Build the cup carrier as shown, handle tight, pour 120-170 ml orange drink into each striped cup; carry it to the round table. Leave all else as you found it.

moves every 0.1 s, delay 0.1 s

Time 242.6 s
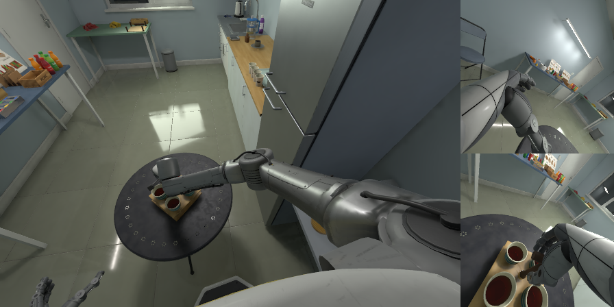C549 R421682362501600501430500571049t513518634i525583635m507584635r489593631e522605324 L385656265486525596599501514104t508520628i525378629m506377629r489377625e367597173 E483549

Rr500497500
Rr500497500
Rr500497500
R502494499r500497500
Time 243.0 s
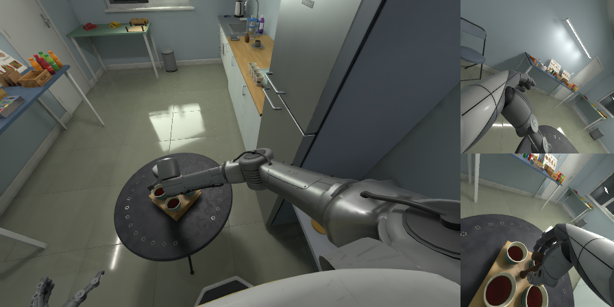C549 R421682362501600501430500571049t513518634i525583635m507584635r489590631e522605324 L385656265486525596599501514104t508520628i525378629m506377629r489377625e367597173 E483549

R502486500r500497500
R502480500500500501500r500497500
R501477499r500497500
R502474498
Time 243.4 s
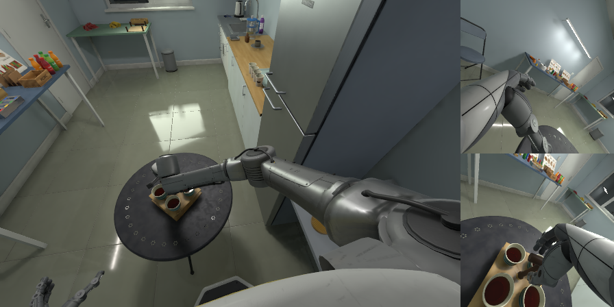C549 R421678362500600501430500571049t513518634i525583635m507584635r489586631e524604326 L385656265486525596599501514104t508520628i525378629m506377629r489377625e367597173 E483549

R503471495
R507470488e510487513
R513468480
R516466474
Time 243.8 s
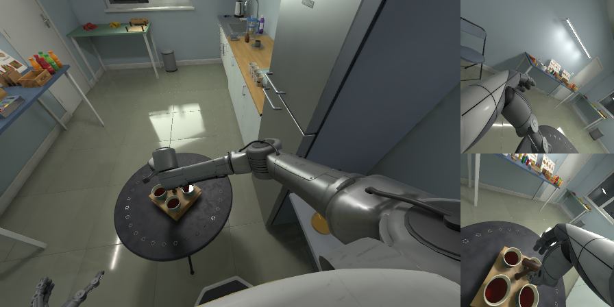C549 R422666359499600501430499571049t513518634i525583635m507584635r489584631e528600331 L385656265486525596599501514104t508520628i525378629m506377629r489377625e367597173 E483549

R517466471
R517466470499500499500
R518467470e512490508
R516469473e509489508
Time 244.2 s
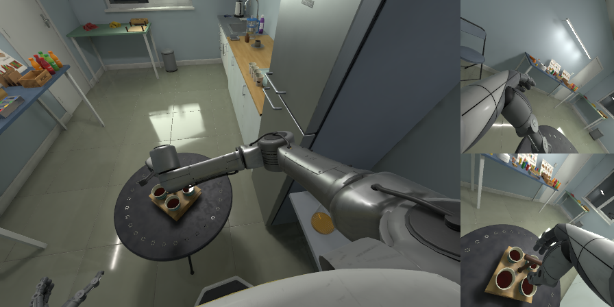C549 R429652348499600501430499571049t513518634i525583635m507584635r489584631e537597335 L385656265486525596599501514104t508520628i525378629m506377629r489377625e367597173 E483549

R514473476e506490506
R510481483
R506491492
hold
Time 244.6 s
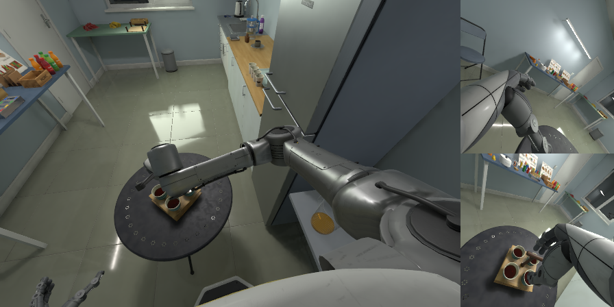C549 R434641338499600501430499571049t513518634i525583635m507584635r489584631e541594337 L384657265486525596599501514104t508520628i525378629m506377629r489377625e367597173 E483549

hold
hold
hold
hold
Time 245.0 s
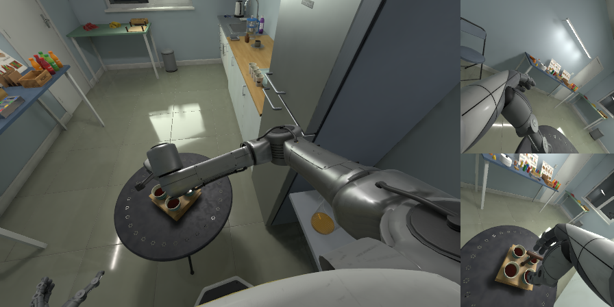C549 R435641338500600500430500571049t513518634i525583635m507584635r489584631e541593337 L385657265486525596599501514104t508520628i525378629m506377629r489377625e367597173 E483549

hold
hold
hold
hold
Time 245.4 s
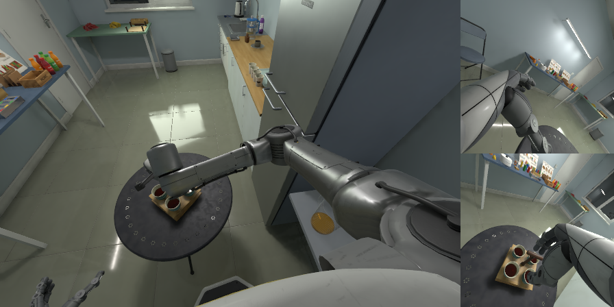C549 R435641338500600500430500571049t513518634i525583635m507584635r489584631e541593337 L385657265486525596599501514104t508520628i525378629m506377629r489377625e367597173 E483549

hold
hold
hold
hold
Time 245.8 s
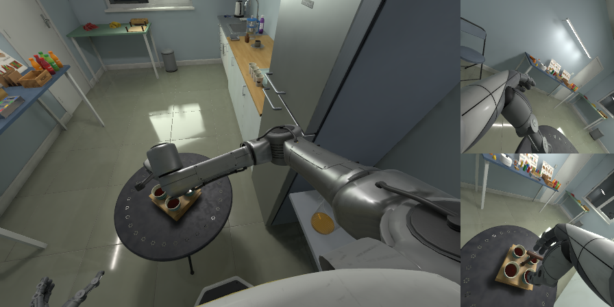C549 R435641338500600500430500571049t513518634i525583635m507584635r489584631e541593337 L385657265486525596599501514104t508520628i525378629m506377629r489377625e367597173 E483549

hold
hold
hold
hold
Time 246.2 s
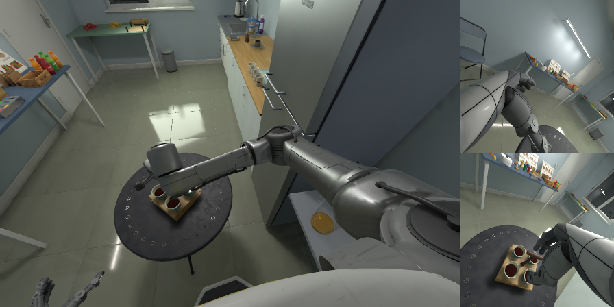C549 R435641338500600500430500571049t513518634i525583635m507584635r489584631e541593337 L385657265486525596599501514104t508520628i525378629m506377629r489377625e367597173 E483549

hold
hold
hold
hold
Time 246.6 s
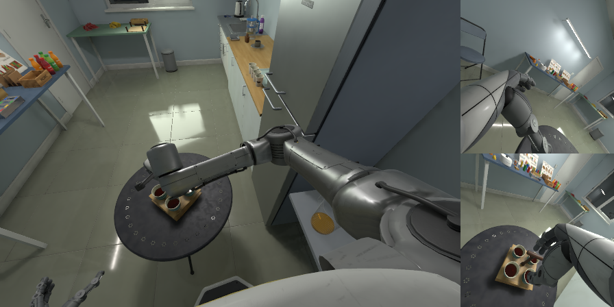C549 R435641338500600500430500571049t513518634i525583635m507584635r489584631e541593337 L385657265486525596599501514104t508520628i525378629m506377629r489377625e367597173 E483549

done
